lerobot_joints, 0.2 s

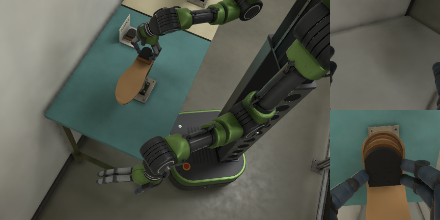R joints -18 -15 116 -29 -73 -131, 413 -161 256, 1 2 -100, -87 48 0, 39, tips 0 -29 144, 12 27 146, -12 26 146. L joints 22 5 108 -7 -107 -34, 553 389 338, 67 1 -74, -72 22 -65, 126, tips 0 75 145, 12 -74 147, -12 -74 147. Torso joints 839. Base. Camera 550 600 1293, -16 -43 -89, -99 13 11
{"right_j1.pos": -18.2, "right_j2.pos": -14.8, "right_j3.pos": 116.2, "right_j4.pos": -28.6, "right_j5.pos": -73.5, "right_j6.pos": -131.1, "right_grip.pos": 31, "right_thumb_x.pos": 0.0, "right_thumb_y.pos": -29.5, "right_thumb_z.pos": 144.1, "right_index_x.pos": 11.5, "right_index_y.pos": 26.6, "right_index_z.pos": 145.8, "right_middle_x.pos": -11.5, "right_middle_y.pos": 26.2, "right_middle_z.pos": 145.8, "left_j1.pos": 21.8, "left_j2.pos": 5.2, "left_j3.pos": 107.7, "left_j4.pos": -7.3, "left_j5.pos": -106.8, "left_j6.pos": -33.5, "left_grip.pos": 100, "left_thumb_x.pos": 0.0, "left_thumb_y.pos": 75.2, "left_thumb_z.pos": 145.4, "left_index_x.pos": 11.5, "left_index_y.pos": -74.1, "left_index_z.pos": 146.5, "left_middle_x.pos": -11.5, "left_middle_y.pos": -74.1, "left_middle_z.pos": 146.5, "t1.pos": 839.0, "forward.pos": 0.0, "left.pos": 0.0, "turn_left.pos": 0.0}

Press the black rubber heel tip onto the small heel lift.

{"right_j1.pos": -18.2, "right_j2.pos": -14.8, "right_j3.pos": 114.4, "right_j4.pos": -28.6, "right_j5.pos": -72.2, "right_j6.pos": -130.4, "right_grip.pos": 19, "right_thumb_x.pos": 0.0, "right_thumb_y.pos": -4.5, "right_thumb_z.pos": 135.7, "right_index_x.pos": 11.5, "right_index_y.pos": 6.0, "right_index_z.pos": 140.1, "right_middle_x.pos": -11.5, "right_middle_y.pos": 5.5, "right_middle_z.pos": 139.7, "left_j1.pos": 21.7, "left_j2.pos": 5.5, "left_j3.pos": 107.5, "left_j4.pos": -7.3, "left_j5.pos": -107.0, "left_j6.pos": -33.5, "left_grip.pos": 100, "left_thumb_x.pos": 0.0, "left_thumb_y.pos": 75.2, "left_thumb_z.pos": 145.4, "left_index_x.pos": 11.5, "left_index_y.pos": -74.1, "left_index_z.pos": 146.5, "left_middle_x.pos": -11.5, "left_middle_y.pos": -74.1, "left_middle_z.pos": 146.5, "t1.pos": 838.1, "forward.pos": 0.0, "left.pos": 0.0, "turn_left.pos": 0.0}
